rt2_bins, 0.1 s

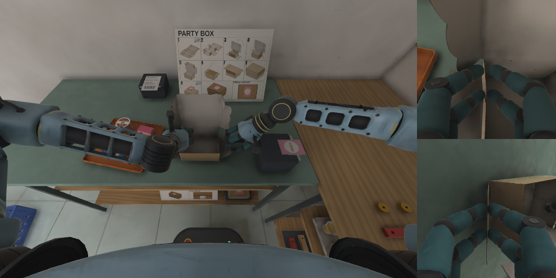R 432 -77 45, 0 59 -81, 0 81 59, 0, tips 18 -6 131, 19 9 131, -19 9 131, -19 -7 131. L 461 96 70, 75 -8 -66, -4 -100 8, 6, tips 19 11 131, 19 -11 131, -19 -10 131, -19 9 131. Base. Head 0 54. Camera 126 0 511, 58 0 -81, 0 -100 0

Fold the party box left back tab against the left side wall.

0 128 128 128 128 128 128 209 128 118 128 128 137 128 128 138 128 128 118 128 128 128 128 128 128 128 219 128 128 128 128 128 128 128 128 128 128 128 128 128 128 128 128 128
